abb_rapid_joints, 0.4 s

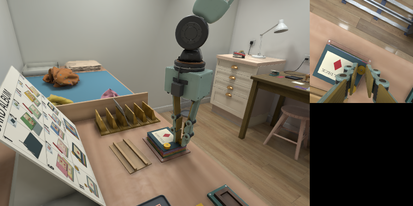R joints 46 49 100 0 31 -64, 585 -579 864, 0 0 -100, -32 95 0, 21. Torso joints 158. Base. Camera 927 -168 1218, -45 -80 -40, -88 48 3
MoveAbsJ [46.1,48.8,99.8,-0.3,31.4,-64.4], vmax, fine, tool0;
g_MoveTo 21.2;
Set_torso [157.8];
Set_base [0.0,0.0,0.0];

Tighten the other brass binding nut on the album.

MoveAbsJ [46.2,49.0,99.7,-0.2,31.4,-24.6], vmax, fine, tool0;
g_MoveTo 17.4;
